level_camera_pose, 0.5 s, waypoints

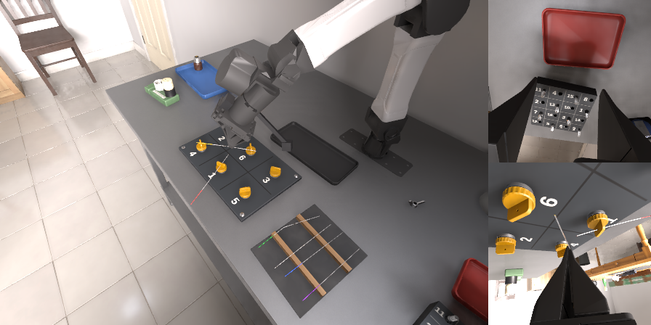R -34 428 433, -60 80 11, -18 -1 -98, 0. L 431 358 78, -4 100 1, 58 3 -81, 75. Camera 496, -1 75 66, 100 1 0
R492607358440580511482499402000 L608589269496600501558503419075

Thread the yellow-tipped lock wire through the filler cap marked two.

R477607383445580525457499410000 L608589269496600502560504420075
